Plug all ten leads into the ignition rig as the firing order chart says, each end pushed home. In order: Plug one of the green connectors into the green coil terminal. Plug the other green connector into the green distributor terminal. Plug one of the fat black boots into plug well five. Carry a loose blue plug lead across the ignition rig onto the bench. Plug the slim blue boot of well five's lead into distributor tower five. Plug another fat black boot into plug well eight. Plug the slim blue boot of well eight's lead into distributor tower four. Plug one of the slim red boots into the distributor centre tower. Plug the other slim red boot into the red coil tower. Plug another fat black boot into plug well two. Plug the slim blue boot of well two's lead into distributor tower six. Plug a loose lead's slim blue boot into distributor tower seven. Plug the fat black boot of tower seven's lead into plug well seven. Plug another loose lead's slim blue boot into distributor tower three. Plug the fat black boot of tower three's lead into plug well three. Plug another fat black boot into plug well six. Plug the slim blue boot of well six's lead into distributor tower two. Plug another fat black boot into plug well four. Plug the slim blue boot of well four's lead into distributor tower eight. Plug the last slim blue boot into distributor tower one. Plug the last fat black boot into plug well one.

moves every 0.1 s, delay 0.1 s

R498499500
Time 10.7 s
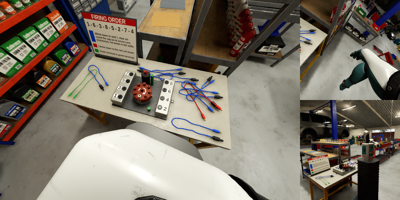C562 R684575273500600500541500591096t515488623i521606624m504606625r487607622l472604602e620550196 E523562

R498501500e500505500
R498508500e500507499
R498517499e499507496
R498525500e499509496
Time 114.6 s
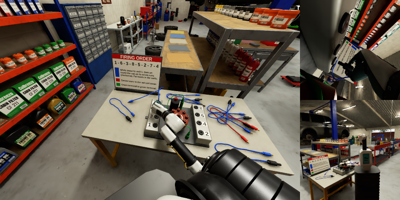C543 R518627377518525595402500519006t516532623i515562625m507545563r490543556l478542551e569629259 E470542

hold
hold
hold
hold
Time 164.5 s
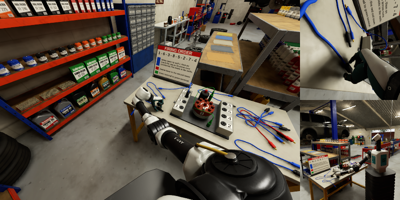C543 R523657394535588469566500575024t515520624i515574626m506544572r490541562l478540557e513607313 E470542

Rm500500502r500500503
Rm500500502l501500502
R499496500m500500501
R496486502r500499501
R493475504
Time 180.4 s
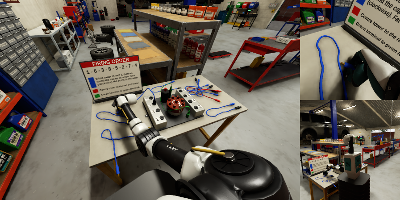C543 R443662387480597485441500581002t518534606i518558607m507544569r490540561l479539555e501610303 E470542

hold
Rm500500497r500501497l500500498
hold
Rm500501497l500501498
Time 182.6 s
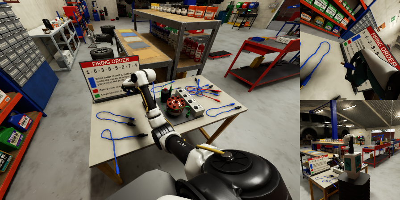C543 R471611391484596524407477528003t518534606i519558608m507545563r490543556l478541551e522612312 E470542

R537471504511483501500
R539474503511483501500
R541478501511483500500
R543480500511484500500
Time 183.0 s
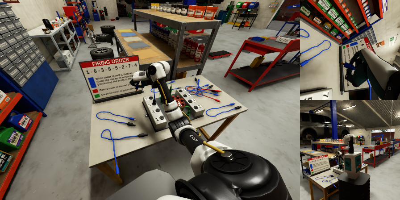C543 R486600393477591535403475501003t518534606i519558608m507545563r490543556l478541551e544607318 E470542

R545483499511484500500
R546484499512484500500
R547486498512483500500
R548487498512484501500
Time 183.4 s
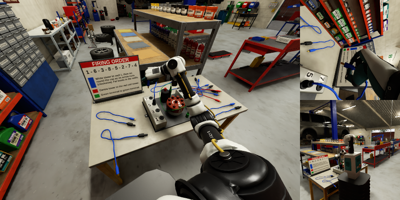C543 R504594393469584544406478475003t518534606i519558608m507545563r490543556l478541551e569597317 E470542

R548490499513484501500
R546493501514485501500
R544498503514486502500
R541502505515487502500
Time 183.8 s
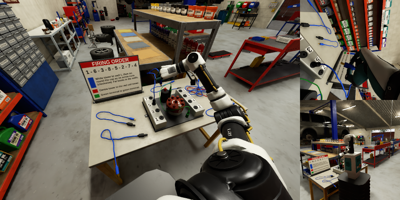C543 R523592393457575551414484452003t518534606i519558608m507545563r490543556l478541551e588583312 E470542

R538508507515487502500
R536513508516487503500
R532521507516488504500
R529528506516489504500
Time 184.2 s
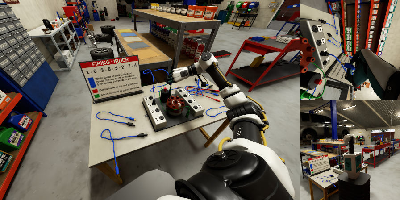C543 R537597397445561558424493435003t518534606i519558608m507545563r490543556l478541551e593578310 E470542

R524537504516489504500
R519543503515490504500
R508539502510493503500
R500529501505496501500
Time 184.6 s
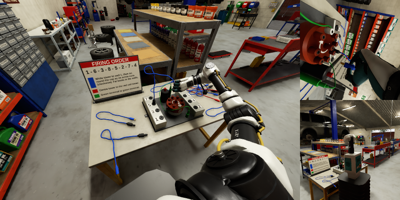C543 R545613398434546560434502425003t518534606i519558608m507545563r490543556l478541551e590584310 E470542

R497514500
hold
hold
hold
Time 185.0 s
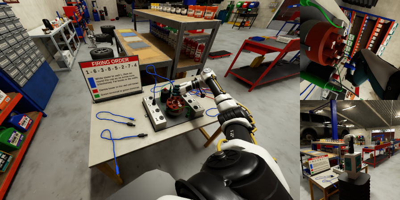C543 R545617399433545559435503424003t518534606i519558608m507545563r490543556l478541551e588586311 E470542

R499498498
hold
R499499498501500503500
R500500498502500507500
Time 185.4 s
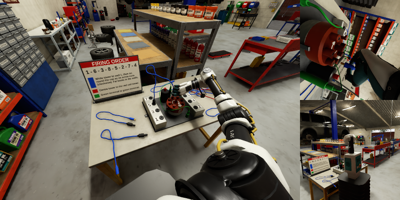C543 R544617399433544560435503424003t518534606i519558608m507545563r490543556l478541551e588586311 E470542

R500501498503500508500
R500501498503500508500
R499503498
R498506498
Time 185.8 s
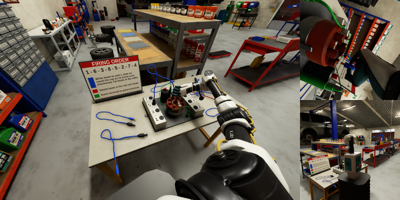C543 R544618399429535561434499424003t518534606i519558608m507545563r490543556l478541551e587587311 E470542

R498505498
R499504498
R500502498
R500503498i505477482
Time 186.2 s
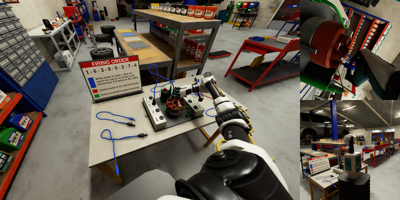C543 R544620399429535561435499424003t518534606i519558608m507545563r490543556l478541551e586588311 E470542

hold
hold
hold
hold
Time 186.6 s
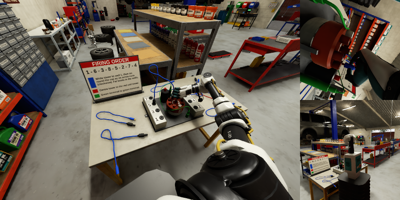C543 R544621399429535561435499424003t518534606i519558608m507545563r490543556l478541551e586589312 E470542

R500501499497501497500
R500501499495502495500
R500502499494503493500
R500501499494504493500
R502504499495505496500
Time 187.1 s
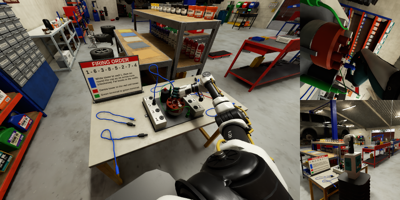C543 R544622399433543560432498426003t517534606i519558608m507545563r490543556l478541551e587588311 E470542

R503508499496506500500
R503512499497508502500
R503514499497509502500
R503516499498510501500t504522486i505477484
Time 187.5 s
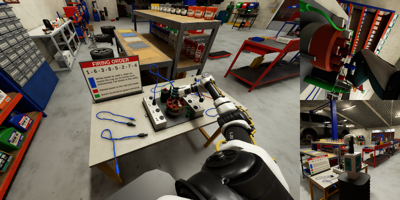C543 R545623400439546564426495433002t516534606i518559608m507545563r490543556l478541551e590589309 E470542

R502514500499511500500
R502514500499511499500
R502511500499511499500
R501507500500507498500
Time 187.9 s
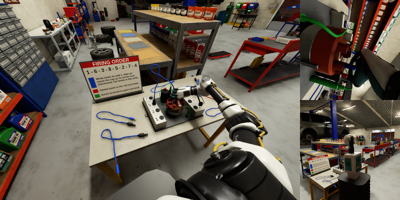C543 R546625401448546572417493444002t512535605i518559608m507545563r490543556l478541551e596586304 E470542

R500503500501503497500
R499499500502501497500
R498495500503501497500
hold
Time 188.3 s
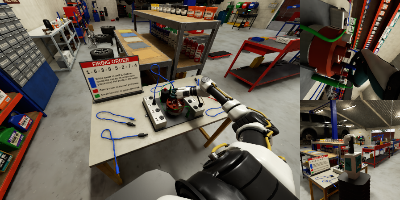C543 R545624400452547574415496448002t514534606i518559608m507545563r490543556l478541551e599583302 E470542

R499496499501500498500
hold
hold
R499496499
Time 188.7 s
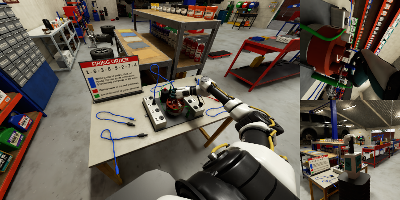C543 R545624399453547575415498448002t515534606i519559608m507545563r490543556l478541551e599582301 E470542

Rt504517490i504481488
R500497499500500500500t501506497i501493497
R500498498t500499500i500501500
R499499498t499497500i500503500
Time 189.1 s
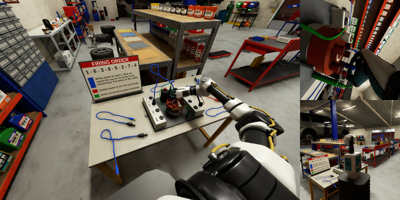C543 R545624399453547575415498448003t515534606i518560609m507545563r490543556l478541551e599582301 E470542

Rt500495500i500504500
Rt500490501i499509499m500499505r500498504l500499502
R500497497t502491501m500498507l500498505
R505491491t502497500i499505499m500498508r500498507l500499504
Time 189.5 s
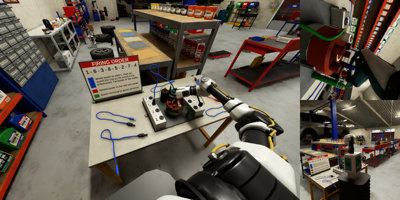C543 R545624399453547575415498448014t515526607i518567608m507544565r490542558l478541552e599582301 E470542

R509485485i500500499m500500506r500500504
R509484484i500499500m500501504r500500502l501500502
R506486488r500500502
R502492494m500500502r500500502l500500502
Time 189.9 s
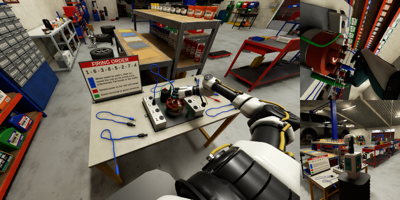C543 R548619395454547575415498448016t517525607i517569608m507543573r490541562l478540556e605566300 E470542

R500496497r500500502l500500502
Rr500500502
hold
Rr500499501l501500501
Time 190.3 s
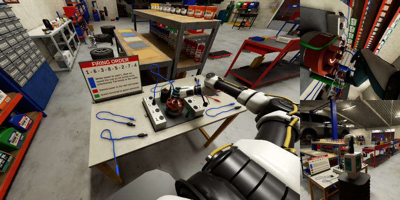C543 R548618394453547575415498448015t517525607i517569608m507543574r490541565l478540559e605564300 E470542

hold
Rl500499501
hold
R499499498
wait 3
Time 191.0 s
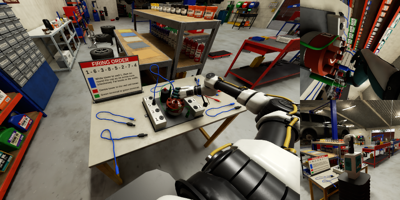C543 R548618394453547575415498448015t517525607i517569608m507543574r490540566l478539560e605564300 E470542

R496489504502500502500
R492480510505499505500
R488469515507499508500
R484463518509498509500
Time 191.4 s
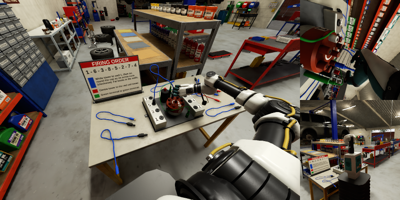C543 R546612398450540577415496447015t517525607i517569608m507543574r490540566l478539560e604568301 E470542

R481459519510498510500
R479458519510497511500
R479457517509497510500
R478457515509496510500
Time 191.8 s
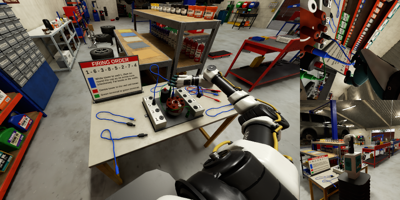C543 R538594406442522579419491443015t517525607i517569608m507543574r490540566l478539560e598577305 E470542

R477457513509496509500
R476457511509496509500
R476456509508496508500
R477458507508496507500
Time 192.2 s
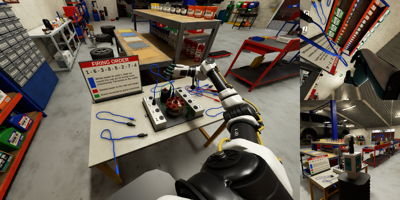C543 R529577411436506577423489437015t517525607i517569608m507543574r490540566l478539560e588582313 E470542

R481465505506496506500
R486475502505497504500
R493486500
hold
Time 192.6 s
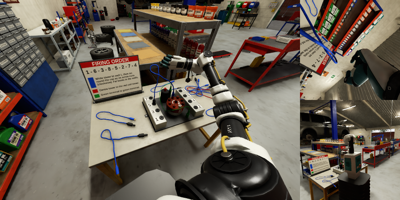C543 R523566413433497574427489433015t517525607i517569608m507543574r490540566l478539560e582582317 E470542

R500497498
hold
hold
R501495501497504499500t499495500i499505500
R504492504494508498500
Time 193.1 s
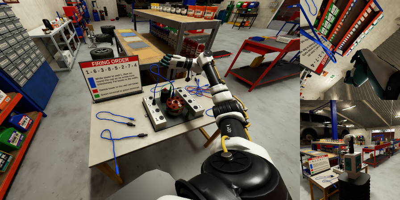C543 R523566414434498575426489434017t517524607i517569608m507543574r490540566l478539560e583582317 E470542

R507493507492512497500
R509497508490514497500
R510501509489516497500
R511502508489517497500
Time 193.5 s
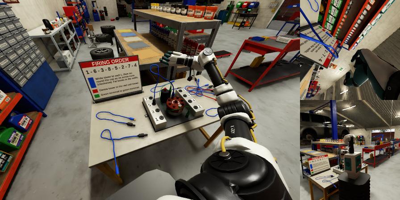C543 R527566418449512585414484451023t516520607i516574608m507543574r490540566l478539560e587581314 E470542

R512502507489518498500
R512503506489518499500
R512504504489517499500
R513505503490517499500
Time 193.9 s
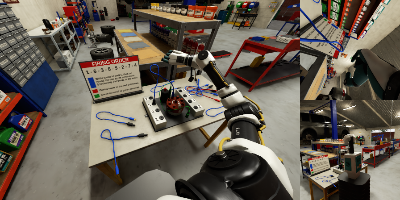C543 R533568421471527592405480476023t516520607i516574608m507543574r490540566l478539560e592579310 E470542

R515506503490518500500
R516507502490518500500
R517507501490518500500
R517507501491518500500
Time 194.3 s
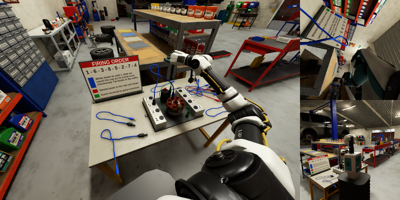C543 R541572423494540591402479503023t516520607i516574608m507543574r490540566l478539560e594580308 E470542

R517507500492519501500
R517507499493520501500
R517507498493520501500
R517507497494520501500
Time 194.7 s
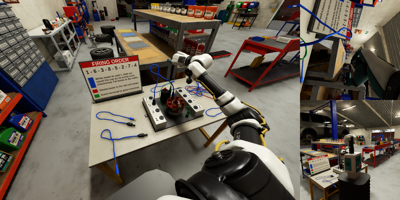C543 R550576422517550585407479531023t516520607i516574608m507543574r490540566l478539560e593584307 E470542

R516507495495520501500
R516508494495520501500
R515509493495520501500
R516508492495520501500
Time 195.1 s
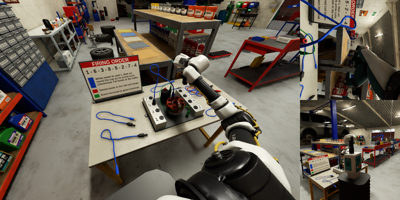C543 R557581420538557573420481557023t516520607i516574608m507543574r490540566l478539560e589590307 E470542

R516509490495520502500
R517509490494520502500
R517510489494520502500
R518509489494520501500
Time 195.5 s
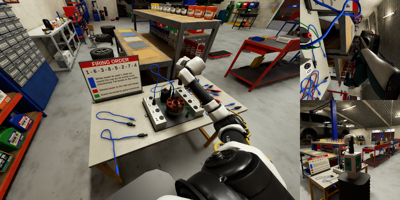C543 R565585416554563555440483578023t516520607i516574608m507543574r490540566l478539560e584596308 E470542

R519509489494520501500
R519509490494520502500
R520509490495519502500
R520509489495519501500
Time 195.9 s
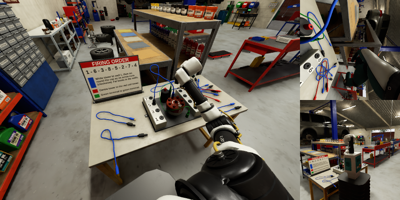C543 R573590411564569534464489592023t516520607i516574608m507543574r490540566l478539560e578599310 E470542

R521509489495520501500
R520509489495520502500
R519508488495520501500
R518507488496519501500
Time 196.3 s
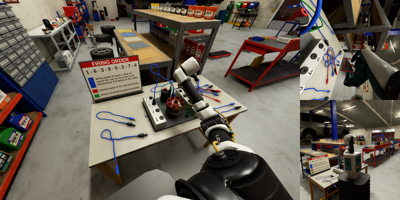C543 R582594405569572510491495599023t516520607i516574608m507543574r490540566l478539560e573601313 E470542

R514505490497516501500
R510503492498511500500
R504500495499506500500
R501499497
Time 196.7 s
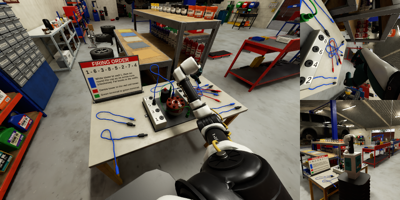C543 R587597402569573496508498600023t516520607i516574608m507543574r490540566l478539560e570601314 E470542

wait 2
Rt501499501i500501502
Rt501495508i498507510
Rt501484516i498519516
Rt501474515i499525513
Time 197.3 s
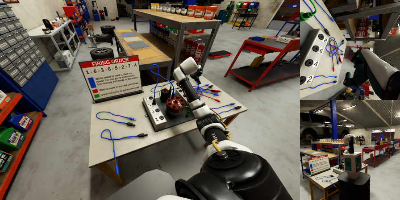C543 R587597402568573496508498600028t517517611i515578615m507543574r490540566l478539560e569601314 E470542

Rt499474508i501520506
Rt499484502
Rt498494500i501506499
Rt499497499
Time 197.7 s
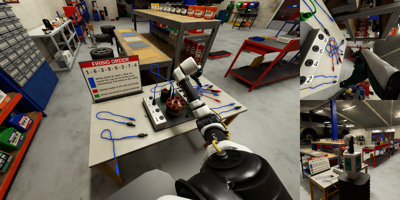C543 R587597402568573496508498600068t516490624i515603625m507543574r490540566l478539560e569601314 E470542

hold
hold
hold
hold
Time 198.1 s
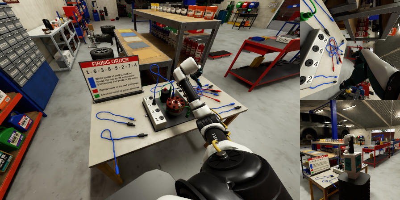C543 R587597402568573496508498600071t516488623i516606624m507543574r490540566l478539560e569601314 E470542

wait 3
B499498502
B497495505
B495493508
B493491510
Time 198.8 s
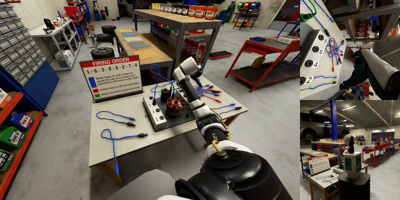C543 R587597402568573496508498600071t516488623i516606624m507543574r490540566l478539560e570601314 E470542

B492488512
B490486514
B489484517
B488482519
